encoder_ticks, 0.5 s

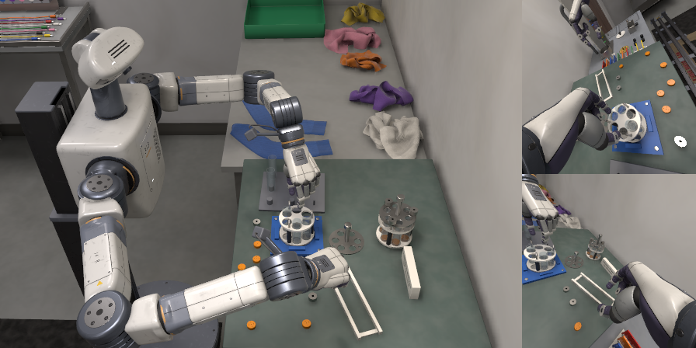R joints 86 75 -71 88 118 -66 -20, 559 -376 183, 0 30 -95, 82 55 18, 21, tips 15 22 125, 15 71 126, 7 44 74, -10 40 66, -22 39 59. L joints 83 18 -69 97 79 -73 10, 508 -82 135, -1 0 -100, -38 92 1, 23, tips 15 -20 124, 15 -73 125, 6 -43 74, -10 -41 65, -22 -40 59. Torso joints 623. Camera 495 -1081 1069, -6 76 -65, 100 4 -4
3025,2905,1245,3048,3392,1300,1817,21,15,22,125,15,71,126,7,44,74,-10,40,66,-22,39,59,2989,2252,1258,3157,2949,1219,2161,23,15,-20,124,15,-73,125,6,-43,74,-10,-41,65,-22,-40,59,623

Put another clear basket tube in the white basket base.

3028,2903,1246,3047,3391,1296,1819,20,15,22,124,15,71,126,7,44,74,-10,40,66,-21,39,59,2964,2482,1306,3303,3005,1210,2143,23,15,-20,124,15,-73,125,6,-43,73,-10,-40,66,-21,-39,59,620
